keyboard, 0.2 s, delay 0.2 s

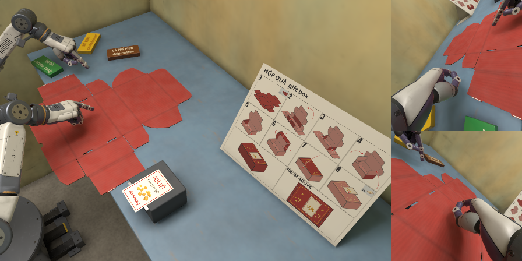R -403 781 708, 18 97 17, 70 -25 66, 0, tips 38 83 86, 23 114 121, 5 40 64, -10 37 59, -21 38 54. L -492 772 1005, 12 99 0, -99 12 10, 0, tips 38 -83 86, 21 -109 123, 6 -40 64, -10 -38 59, -21 -38 55. Camera 1604, 0 76 65, 100 1 0

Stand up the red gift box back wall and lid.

R> a12 r1 w3 q1 L> d2 r1 w5 e1
